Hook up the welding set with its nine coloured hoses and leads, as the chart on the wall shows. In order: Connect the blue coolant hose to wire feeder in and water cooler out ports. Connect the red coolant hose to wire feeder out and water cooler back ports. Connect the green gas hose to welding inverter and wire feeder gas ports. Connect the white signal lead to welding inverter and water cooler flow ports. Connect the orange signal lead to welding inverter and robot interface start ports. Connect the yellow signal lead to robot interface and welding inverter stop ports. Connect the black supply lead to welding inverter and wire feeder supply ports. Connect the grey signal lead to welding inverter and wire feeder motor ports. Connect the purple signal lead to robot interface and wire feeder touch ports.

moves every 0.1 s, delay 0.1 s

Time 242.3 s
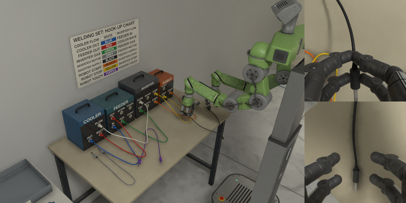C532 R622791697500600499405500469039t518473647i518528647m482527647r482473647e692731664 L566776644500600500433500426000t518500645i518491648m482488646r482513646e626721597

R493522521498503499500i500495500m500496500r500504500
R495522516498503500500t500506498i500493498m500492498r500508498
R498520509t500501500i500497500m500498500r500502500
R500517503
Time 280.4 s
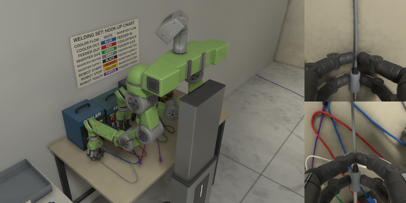C532 R460765584500600500403500478000t519496646i518505646m482512645r482487645e534726583 L417805565502600497429500430000t519509642i518494641m482487643r482513644e476730520

Lt500482491
Li500524486r500466481
L501493500t500482490i500526484m500534480r500465480
L501481500501500500500t500481490m500535480
L501467500501500501500r500465479
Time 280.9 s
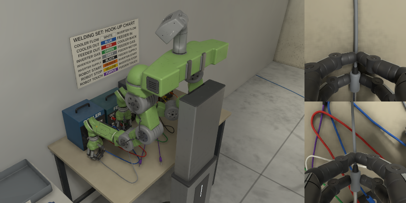C532 R460765584500600500403500478000t519496646i518505646m482512645r482487645e534726583 L417804565502600497429500430000t519507642i518495642m482487644r482513644e476730520

L502456500501500501500i500526483r500464478
L502450501501500501500t500480489i500527483m500536478
L503448501501500501500
L504449502i500527482m500537478r500463478
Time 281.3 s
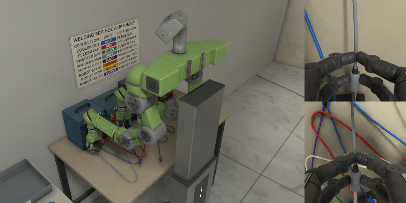C532 R460765584500600500403500478000t519496646i518505646m482512645r482487645e534726583 L417787565500600500429500430000t519506643i518495642m482487645r482512644e478725518

L503448504
R502494501e501492501 L503447504i500528482
R503484503e502484501 L504448503t500481489m500537477r500463477
R507474508500499500500e504476502 L504457499499498499500e496480504
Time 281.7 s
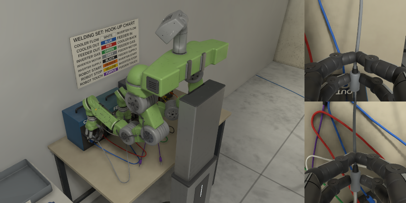C532 R460764585500600500403500478000t519496646i518505646m482512645r482487645e534725583 L418765567499600500429500430000t519505643i518495642m482487645r482512645e478717519

R512467516500497500500e508469504 L502475492499495499500i500528481m500538476r500462476e497491501
R516470525500494500500 L500488491500495500500t500480488e499498499
R519481534500491499500 L501496495500497500500
R521492539500489499500
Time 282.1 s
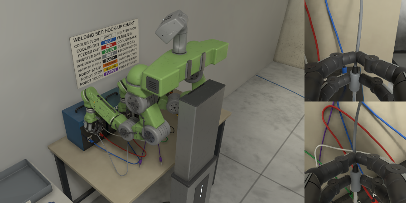C532 R464752591499600499404499473000t519496646i518505646m482512645r482487645e538714584 L418753565499600500432500426000t519506643i518495643m482487645r482512645e477712519

R521499542500489500500
R521503543501488500500e510502506
R522504542501488499500e507504506 L501499500
R522503542501488499500
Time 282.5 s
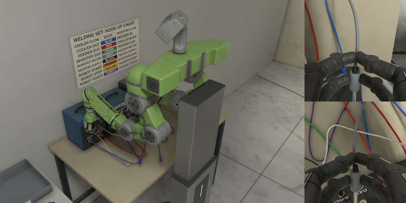C532 R473750609499600499410499457000t519496646i518505646m482512645r482487645e543712586 L418753564500600500433500426000t519506643i518495643m482487645r482512645e477712519

R522503541501488500500
R522504541501488500500
R521503542501488499500e499503509
R521503542501488499500e497503511
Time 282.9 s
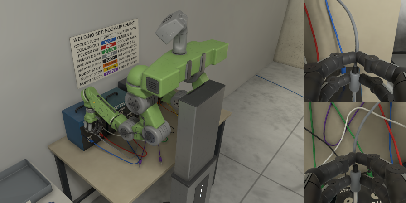C532 R482752627499600499419499442000t519496646i518505646m482512645r482487645e546712589 L418753564500600500433500426000t519506643i518495643m482487645r482512645e477712519

R521503542501488500500
R519502537501489500500
R515502528501491500500
R509501516501495500500
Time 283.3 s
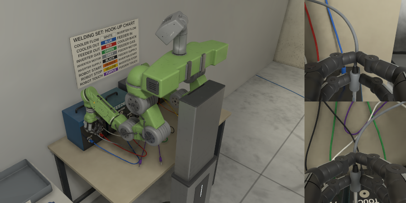C532 R491753644500600499430499429000t519496646i518505646m482512645r482487645e545712594 L418753565500600500433500426000t519506643i518495643m482487645r482512645e477712519

R504500506
hold
hold
hold
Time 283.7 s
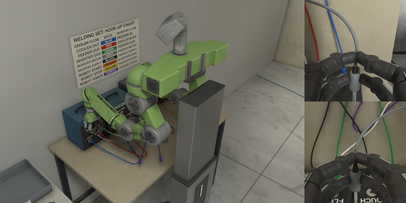C532 R493753649499600499433499425000t519496646i518505646m482512645r482487645e545712595 L419753564500600500433500426000t519506643i518495643m482487645r482512645e477712519

hold
hold
B499496500
B497485499
